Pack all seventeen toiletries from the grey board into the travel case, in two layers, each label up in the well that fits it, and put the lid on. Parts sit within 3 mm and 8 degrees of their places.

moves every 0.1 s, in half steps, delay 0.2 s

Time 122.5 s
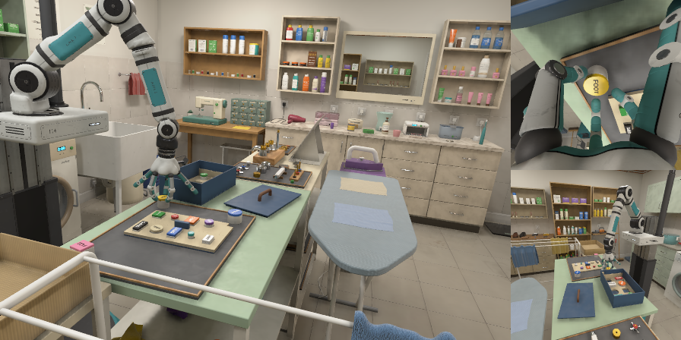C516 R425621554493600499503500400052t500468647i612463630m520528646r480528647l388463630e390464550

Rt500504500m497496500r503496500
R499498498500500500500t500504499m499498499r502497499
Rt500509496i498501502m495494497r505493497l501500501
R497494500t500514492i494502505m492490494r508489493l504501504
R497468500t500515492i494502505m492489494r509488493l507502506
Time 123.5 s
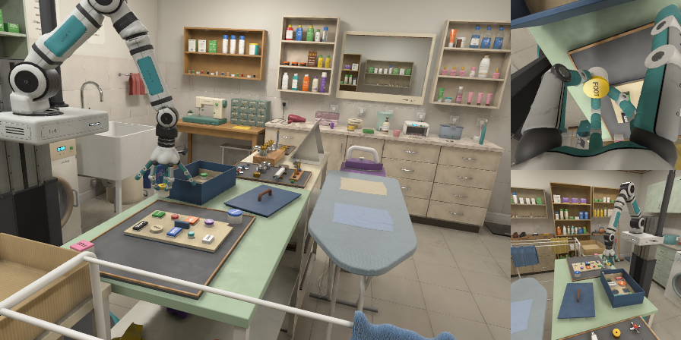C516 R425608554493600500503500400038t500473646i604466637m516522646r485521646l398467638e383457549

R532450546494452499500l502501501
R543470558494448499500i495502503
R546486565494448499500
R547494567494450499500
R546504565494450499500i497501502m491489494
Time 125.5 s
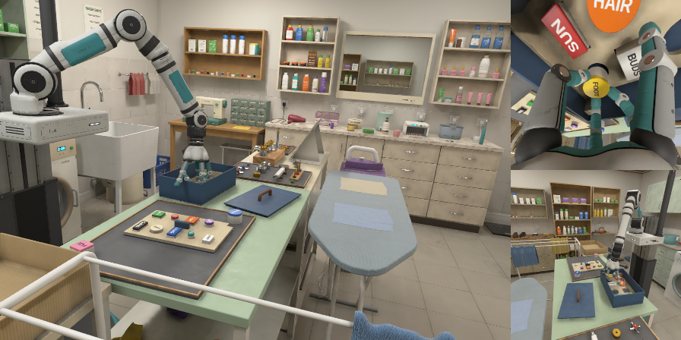C516 R449617586502598480595492471038t500473646i591470645m516522646r485521647l405470643e391474572

R496514498t500511495
R496516498m493493496r506491495
R499510498
hold
Rt500510496r507492496
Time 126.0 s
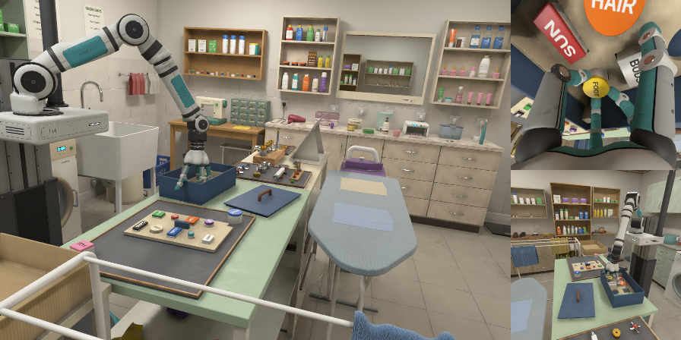C516 R449622586501598480596493471038t500473646i591470645m516522646r484521647l405470643e393477573

hold
Rt500508497m496495497r505494497l496498497
Rt500503499m498498499r502498499l499499499
Rt500500499m500501500r499500500l499500500
Rt500499500r499500500
Rm500501500r499501500l498500499
Rt500499500m501501500
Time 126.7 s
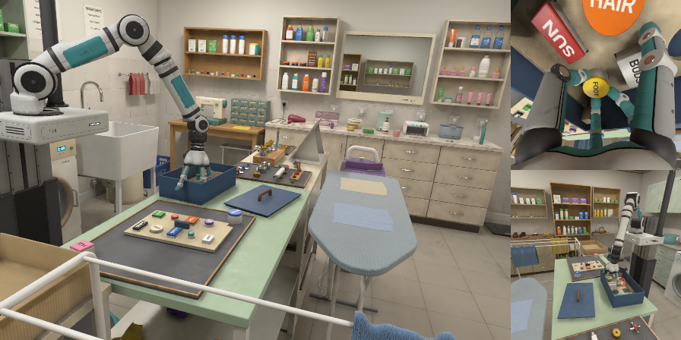C516 R449622586501598480595493471040t500472647i591470645m516523647r484522647l407470644e394478573

Rt500497500i504499498m502502500r498503500l497499498
Rt500495500i510497494m503504500r497505500l492497495
R497492500i515495490m503503500l488496491
R497464500i515495489l491497493
R495434494500496500500i511497492l493497494
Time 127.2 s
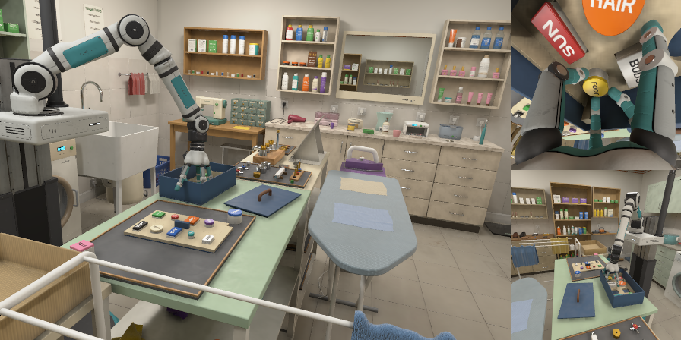C516 R449622586501598480595493471047t500468647i595469643m518525647r481525647l403469642e394478573

R485424466502486503500i507498494l493497493
R471430437502476506500i504499496l493498494
R462446416502472506500i503499497
R458462407504472505500
R456476401505470506500
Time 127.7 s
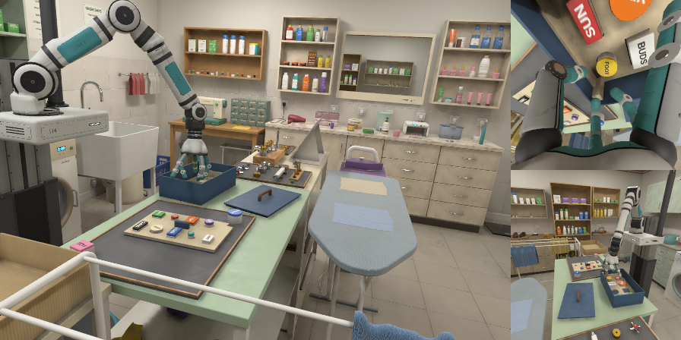C516 R447607580501598482598495480052t500466647i610464631m520527647r480528647l390464631e387466567

R456482401504470505500
R456486401504472505500
R455488399502472506500
R454490397502472506500
R455494399502470503500
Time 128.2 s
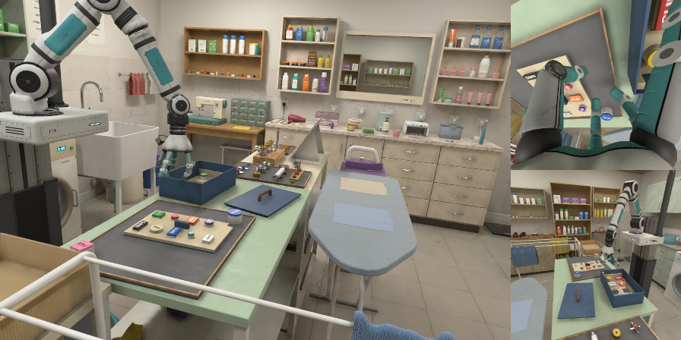C516 R435601554501599486600500508052t500466647i613463629m520527647r480528647l387464629e379454552

R455496399502470503500
R455496399502472503500
R456496398502472503500
R456498398502470503500
R455500399502470503500
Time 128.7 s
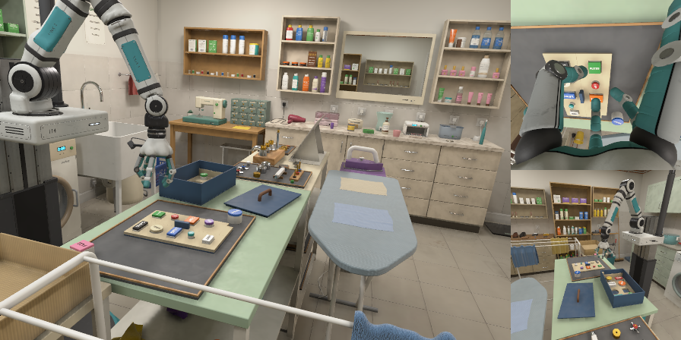C516 R423600527501599490594503534052t500466647i613463629m520527647r480528647l387464629e372449538

R455500399502470503500
R455502399502470503500
R455504399504472502500
R455506399503472500500
R455510399501470502500
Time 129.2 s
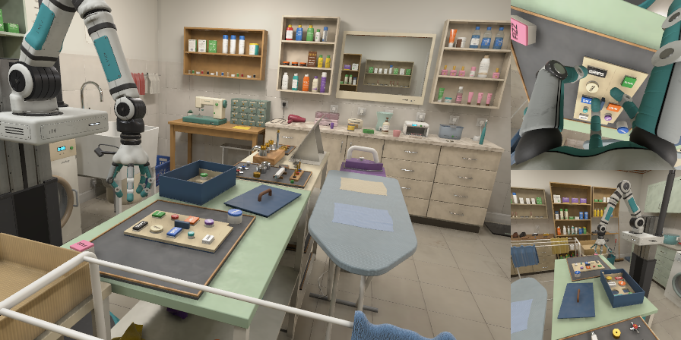C516 R412600501501600494581503559052t500466647i613463629m520527647r480528647l387464629e367448523

R456514401501470502500
R457518402502470503500
R458528404504470502500
R461540411503472500500
R471552437500476500500
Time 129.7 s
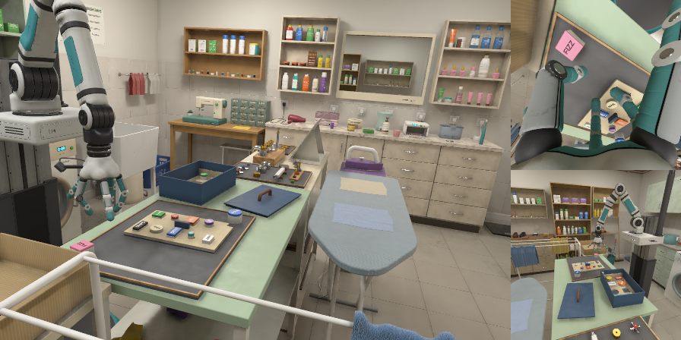C516 R400603474501600498562501578052t500466647i613463629m520527647r480528647l387464629e363451508

R483554468500484500500
R493536490500492500500
hold
hold
hold
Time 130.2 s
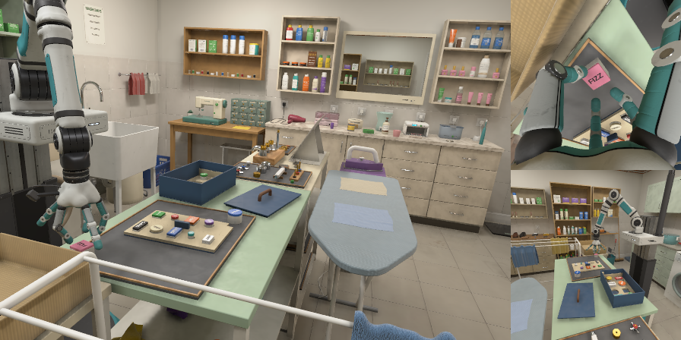C516 R394615460501600501547499588052t500466647i613463629m520527647r480528647l387464629e365461493

hold
hold
hold
R500500503
hold
hold
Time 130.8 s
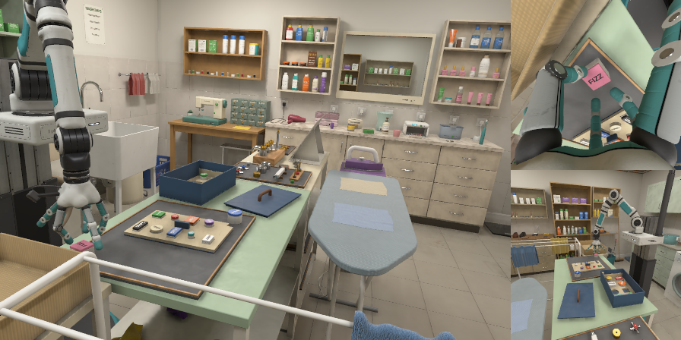C516 R394615460501600500547499588052t500466647i613463629m520527647r480528647l387464629e365461494

hold
R498514501498500501500t500498500m501502500r499501500
R500528503
R500532503
R498526501500500500500
R497514500
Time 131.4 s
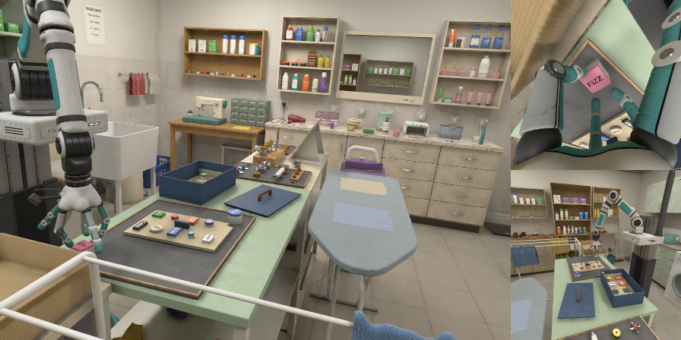C516 R394619461500600500547500588055t500465647i613463629m521528647r479528647l387464629e367463492

hold
R498498501
hold
Rt500503500m499498500r502498500
Rt500506500m497496500r504495500
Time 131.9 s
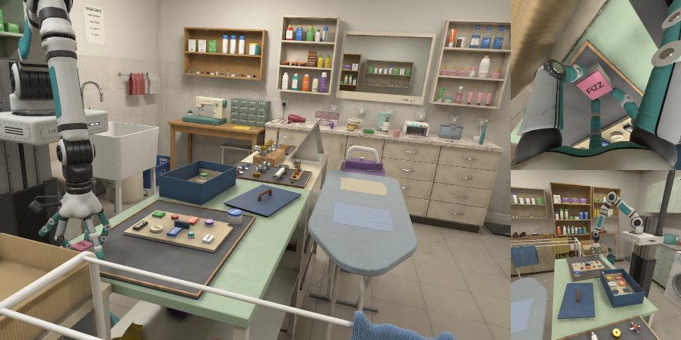C516 R394623461500600500547500588056t500464647i613463629m521529647r479529647l387464629e369466490

Rm497496500
Rt500506500m497496500r504495500
Rt500503498m499498499r502497498
Rt500509496i496501503m496494497r505493496l503501502
R498494501t500514493i494502505m493490495r507489494l506502505
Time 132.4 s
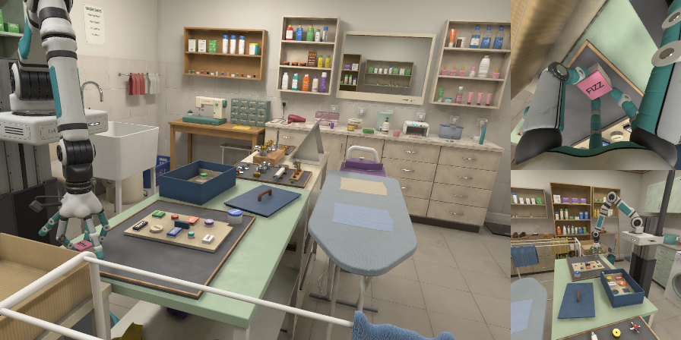C516 R394623461500600500547500588047t500469647i613463629m518526647r482525648l387464629e369466491

R500466507t500515493i494502505m493490495r508488494l506502505
R504438519t500515493i494502505l506502505
R510428547500498500500i494502505m494490495l506502505
R519436573i494502504r506488495l506502505
R525448591i494502504l506502504
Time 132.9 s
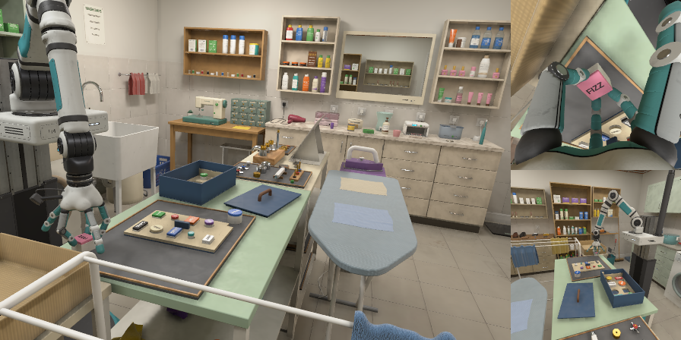C516 R395616462500600500547500588043t500470646i607465634m517524646r484524646l394466635e366461495

R527460597i494502504m495490496l507502504
R527470600502498499500i493502504l506502504
R528476601i493502504r505487495l507502504
R529482603503498500500i493502504l506502503
R529484603
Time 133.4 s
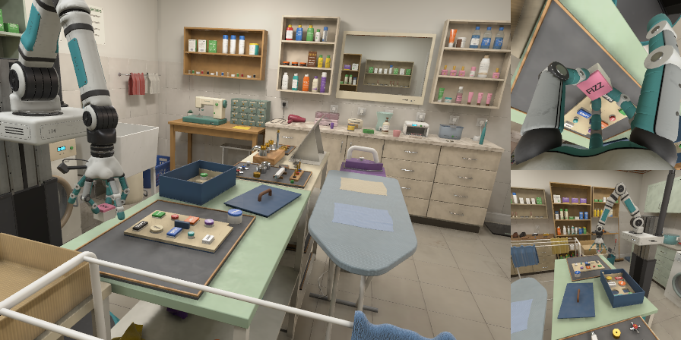C516 R402603485500600499546501589043t500470646i597468641m516524646r484524646l403469641e364450513

R529488603500498500500i496501502m496490496l503501501
R528490604
R528490604502498499500
R528492604
R529494603503498500500
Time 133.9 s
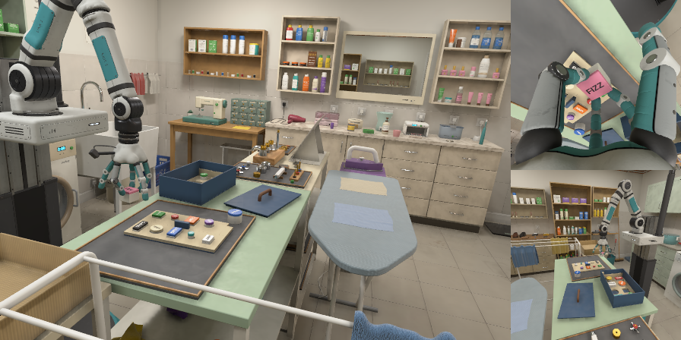C516 R410600513500600498545502589043t500470646i590471645m516524646r483524646l410471645e366446528

R529496603
R529496603
R529496603502498499500m497489496l501500501
R529498603
R529500603
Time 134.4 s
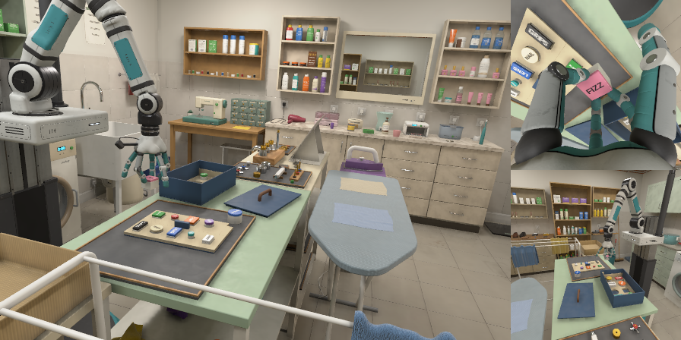C516 R418598541499600499543502590043t500470646i590471645m516524646r483524646l410471645e369447541

R529500603503498500500r504487495
R529500603
R529502603
R529504603502498499500
R528506601
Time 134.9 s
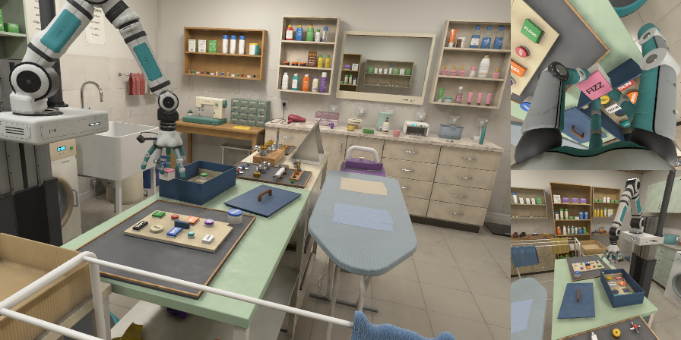C516 R427598568499600499542502591043t500470646i590471645m517524646r483524646l411471646e373450554

R528506601
R528510601503498500500
R528514601m497489496r504486494
R527518600502498499500
R526524598
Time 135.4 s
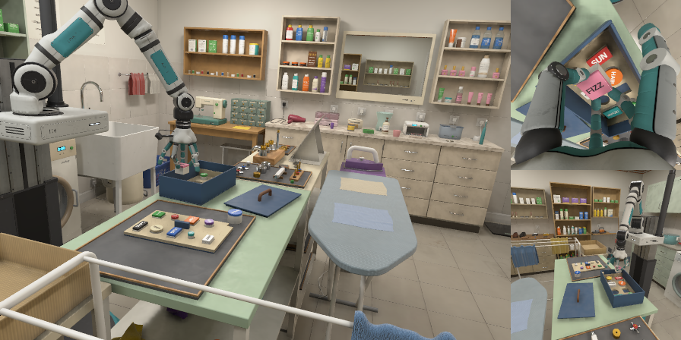C516 R435601596499600499541501591043t500470646i590471645m517524646r483524646l411471646e378458568

R524536592502498499500
R524548582
R516558555
R506558528
R499536508
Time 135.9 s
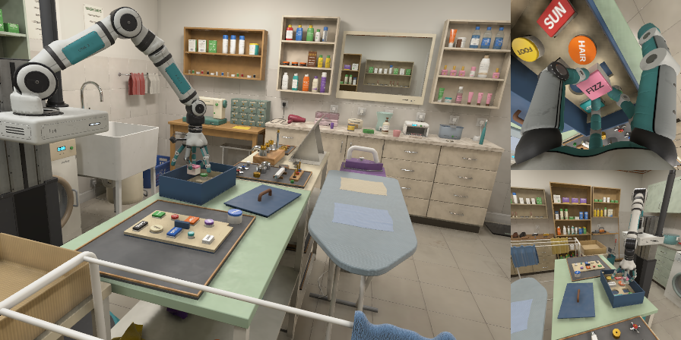C516 R443610622499600499539501592043t500470646i590471645m517524646r483523646l411471646e385473582

R498510501
hold
Rm498489496r503486495
hold
hold
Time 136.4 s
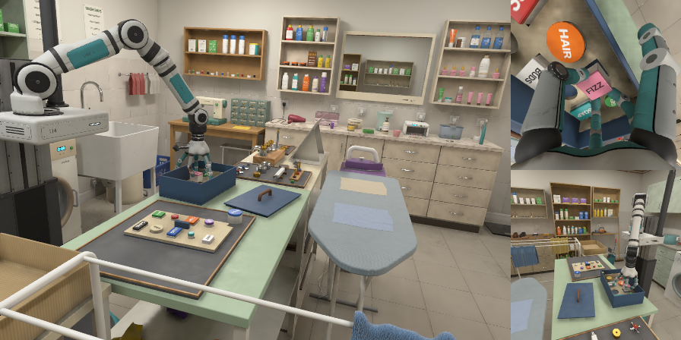C516 R444618626500600499539501592043t500470646i590471645m517524646r483523646l411471646e388480586

R498496497
R496496495
hold
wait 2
R497504500500498500500t500514495m500490497r502487495
R497514500500496500500
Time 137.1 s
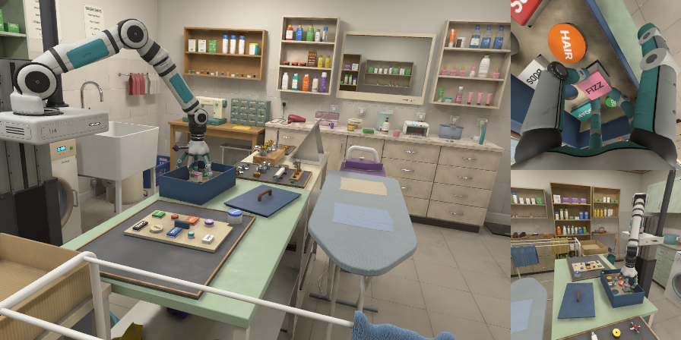C516 R444618625500600500539501592043t500470646i590471645m517524646r483523646l411471646e388480586

R497522500t500512495m501491498r501489496
R499524498m501492498r500490496
R499516498m501493498
Rt500512495
Rr500491497
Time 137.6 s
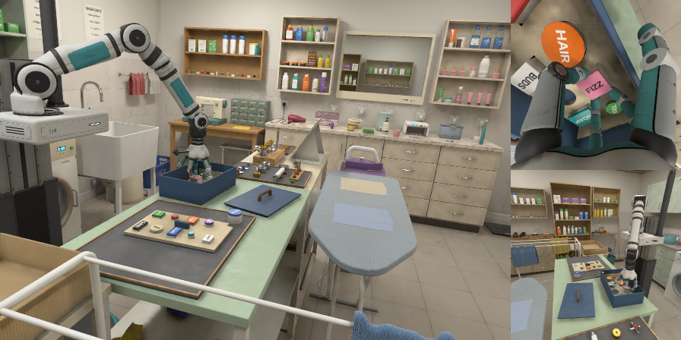C516 R444623625499600499538501593043t500469647i590471645m517523646r483523646l411471646e389483587

hold
Rt500509497m501495499r501494498
Rt500503499m500498500r500498500
Rt500499500m500501500r499500500
Rr499500500
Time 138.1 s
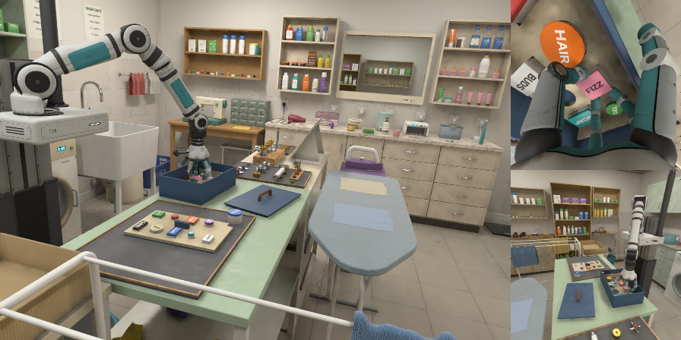C516 R444623625500600499538501593044t500469647i590471645m517523646r483523646l411471646e389484587

Rt500499500m501500500
Rm502501500r499501500
Rt500497500m503502500r498502500
Rt500495499m504504499r496504499
R497492500t500497500m503503500r497503500
R497462500t500499500i510497494r498503500l489496494
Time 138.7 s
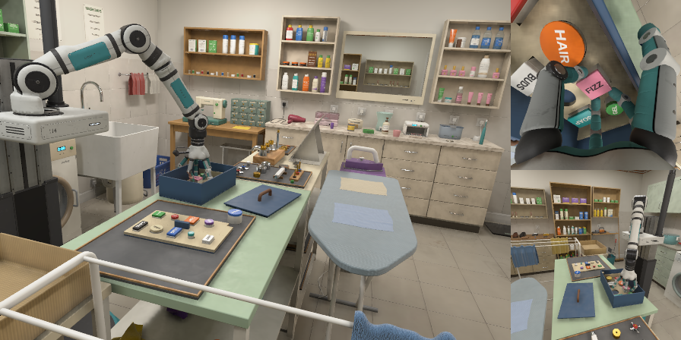C516 R444623625500600499538501593048t500466647i590471645m519525646r482525647l411471646e389484587

R500432493i513496492m501502501l487496492
R513422468500498500500i513496492l487496492
R527430440500496500500i511497493r500501500l488496491
R541450417501496502500i508497494l489496491
R546468408501496502500i507498494l491497493
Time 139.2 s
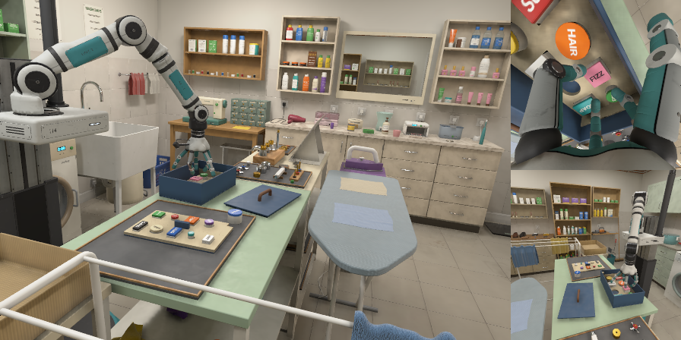C516 R446612623500600499537501593056t500463647i601467638m521529646r479529646l400468639e387476583

R548484404500494503500i506498495
R549490401
R548496400500496503500l499500499
R549498401501496502500i501500499
R549500401500496500500
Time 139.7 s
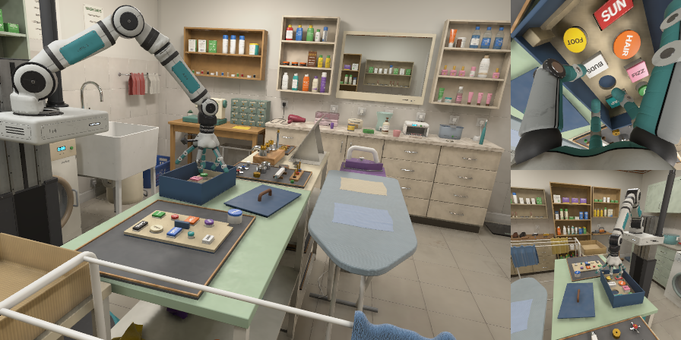C516 R458605599498600500533500594057t500463647i612464630m522529647r479529646l388463630e391472569

R549498401500496500500
R547500403500496500500
R547502403500496503500
R549502401500494503500
R548504400
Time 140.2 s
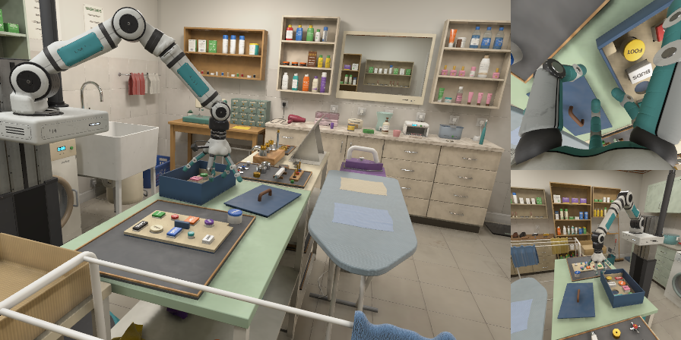C516 R471605573496600501529500596057t500463647i612464629m522529647r479529646l387464629e398475556

R546506401500496500500
R547508403500496500500
R548514404500496500500
R546522408500496500500
R533534431500496500500
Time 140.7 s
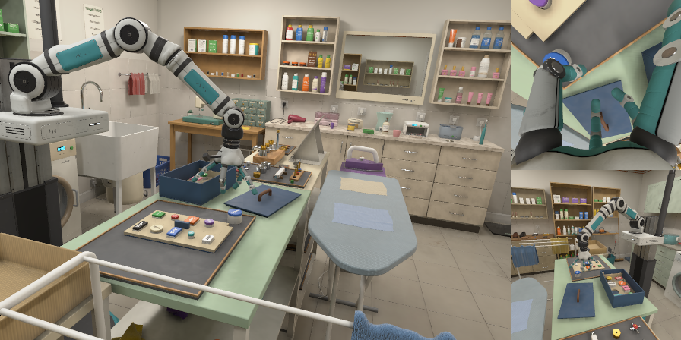C516 R485607546494600502525500597057t500463647i613464629m522529647r479529646l387464629e405485543

R518542457
R506528481500498500500
R500508493
hold
hold
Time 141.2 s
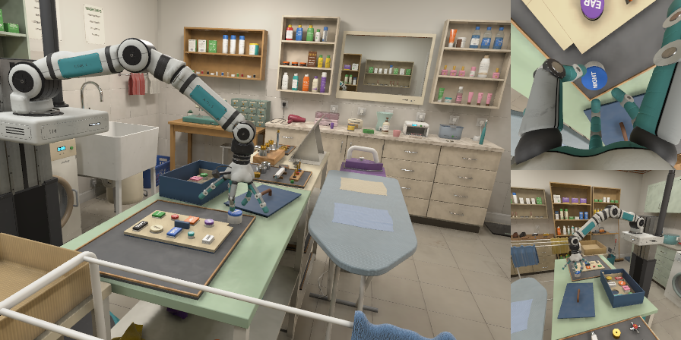C516 R493615531493600502522500597057t500463647i613464629m522529647r479529646l387464629e410499535

R499514498499502498500
R497530500
R497532500
R497524500
R497514500
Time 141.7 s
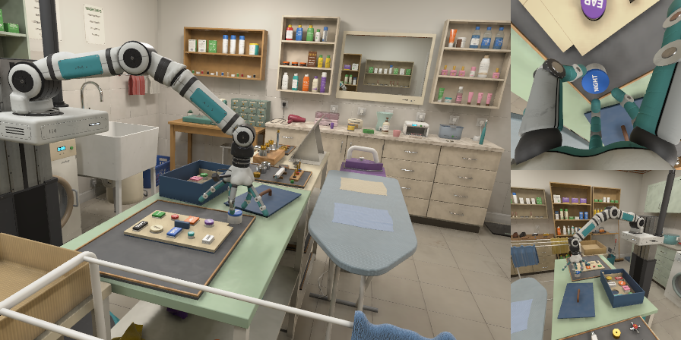C516 R492619530493600502523500597057t500463647i613464629m522529647r479529646l387464629e410502535

hold
hold
R496498498
Rt500503500m499499500r501499500
Rt500506500m497496500r503496500
Rt500506500
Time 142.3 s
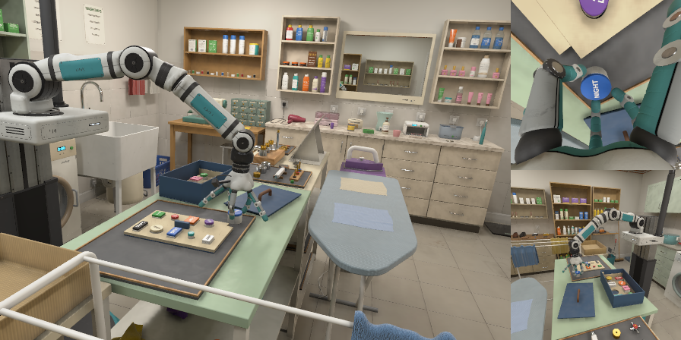C516 R493622530493600501523500597057t500463647i613464629m522529647r479529646l387464629e411504535

Rt500506500m497496500r503496500
Rt500502500m497496500r503496500
Rt500506497i499500501m497496498r502497498l501500501
R497492500t500512494i497501503m494492496r505493496l506502505
R497466502t500516492i494502505m492490494r507490494
R494434509i494502505m492489494r508490495l506502505
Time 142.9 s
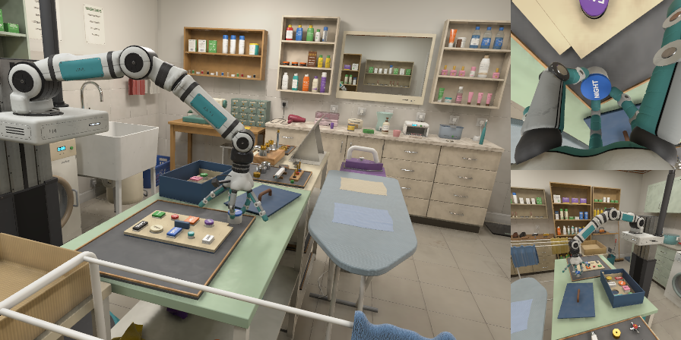C516 R493622530493600501523500597046t500469647i612464629m519525647r482525646l388464629e411504535

R488414527i494502505r508489495l506502505
R479412548i494502505l506502505
R474426569500498500500i494502504l506502504
R468442581i494502504l506502504
R465458591t500514494i494502504l507502504
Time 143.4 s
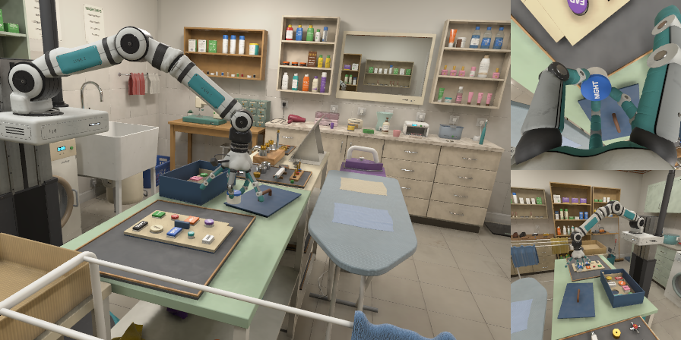C516 R490605538494600501523500597045t500471646i604466637m518525646r482525646l397467637e407491539

R465466593i493502504l507502504
R464476596501498502500i493502504l507502504
R463482597i493502504l507502503
R461486599i494502503
R461490599
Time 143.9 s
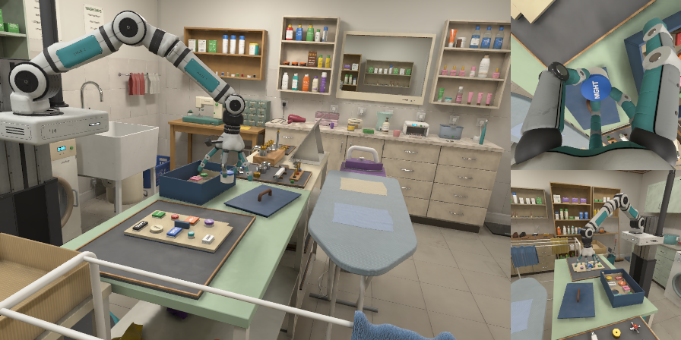C516 R481596563494600501522500598045t500471646i594469643m518525646r482525646l407470643e400478550

R461494599500498500500
R463500597
R463504597
R462512596
R463524595
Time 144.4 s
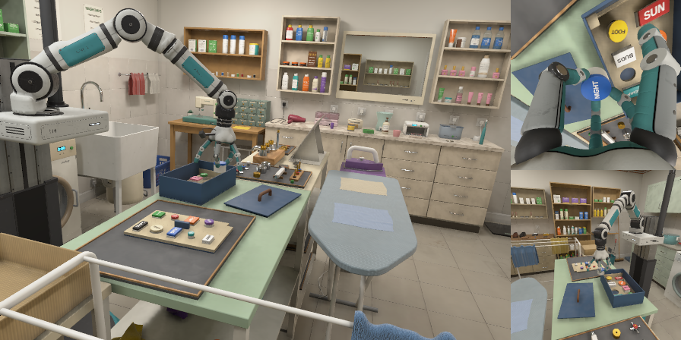C516 R472595590494600501521501598045t500471646i589471645m518525646r482525646l411471645e396475563

R466538588502498499500
R471558574
R477572557
R487576532
R494566512
